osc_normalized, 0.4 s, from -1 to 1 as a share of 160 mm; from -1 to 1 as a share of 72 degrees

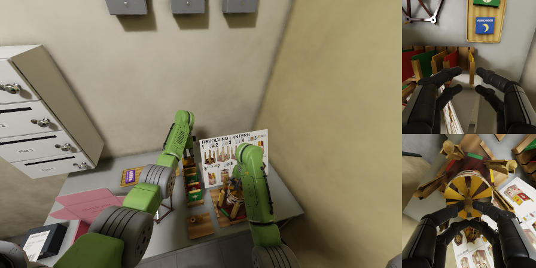R 494 -184 184, 13 -9 -99, 51 86 -1, 11, tips 18 -14 146, 18 13 146, -18 6 144, -18 -6 144. L 670 89 181, 0 0 -100, 97 25 0, 23, tips 19 20 147, 18 -20 147, -18 -20 147, -18 20 146. Base. Camera 119 1 841, 74 2 -67, 2 -100 0

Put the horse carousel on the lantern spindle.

[0.005, 0.000, -0.110, 0.001, -0.004, 0.000, 1.00, 0.000, 0.000, 0.000, 0.000, 0.000, 0.000, 0.000, 0.000, 0.000, 0.000, 0.000, 0.000, 0.000, 0.000, 0.000, 0.000, 0.000, 0.000, 0.63, 0.000, 0.000, 0.000, 0.000, 0.000, 0.000, 0.000, 0.000, 0.000, 0.000, 0.000, 0.000, 0.000, 0.000, 0.000]
